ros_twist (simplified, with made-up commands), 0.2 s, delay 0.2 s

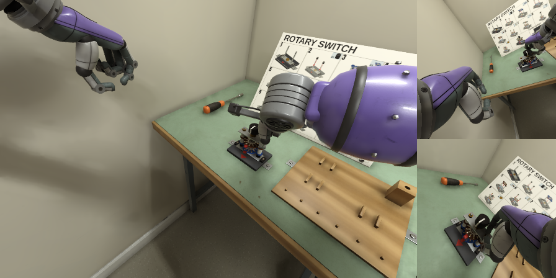R 564 48 64, 5 1 -100, 100 3 5, 0, tips 17 36 106, 19 57 108, 6 45 63, -10 43 56. L 399 334 235, 0 0 -100, -100 7 0, 7, tips 18 -31 107, 18 -63 108, 6 -43 74, -10 -40 66. Base. Head 25 42. Camera 179 35 395, 67 31 -67, 42 -91 0

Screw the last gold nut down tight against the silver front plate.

right_twist: {linear: {x: -0.006, y: -0.003, z: 0.000}, angular: {x: 0.01, y: 0.01, z: -0.46}}
right_gripper: {position: 0.000}
right_thumb: {thumb_x: 0.000, thumb_y: 0.000, thumb_z: 0.000}
right_index: {index_x: 0.000, index_y: 0.000, index_z: 0.000}
right_middle: {middle_x: 0.000, middle_y: 0.000, middle_z: 0.000}
right_ring: {ring_x: 0.000, ring_y: 0.000, ring_z: 0.000}
left_twist: {linear: {x: 0.000, y: 0.000, z: 0.000}, angular: {x: 0.00, y: 0.00, z: 0.00}}
left_gripper: {position: 0.007}
left_thumb: {thumb_x: 0.000, thumb_y: 0.000, thumb_z: 0.000}
left_index: {index_x: 0.000, index_y: 0.000, index_z: 0.000}
left_middle: {middle_x: 0.000, middle_y: 0.000, middle_z: 0.000}
left_ring: {ring_x: 0.000, ring_y: 0.000, ring_z: 0.000}
cmd_vel: {linear: {x: 0.000, y: 0.000}, angular: {z: 0.00}}
head: {pan: 0.00, tilt: 0.00}
